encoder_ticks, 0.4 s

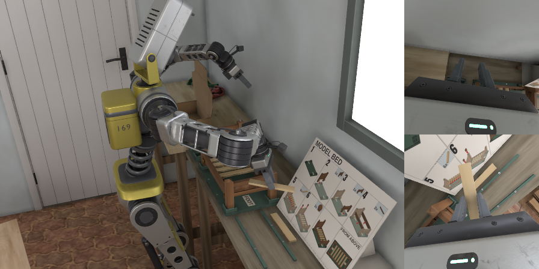R joints 99 66 -115 129 -117 78 100, 385 -288 137, 27 -18 -95, -54 -84 1, 25. L joints 96 61 -81 120 -113 77 55, 501 229 316, 64 -5 -77, -9 -100 0, 33. Torso joints 447. Base. Camera -134 -1393 933, 22 87 -44, 96 -28 -6
3169,2802,745,3516,713,2938,3190,25,3137,2747,1126,3413,761,2926,2676,33,447,0,0,2048

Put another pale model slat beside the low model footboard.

3193,2679,796,3573,773,2956,3160,0,3135,2747,1126,3413,760,2925,2677,33,447,0,0,2048
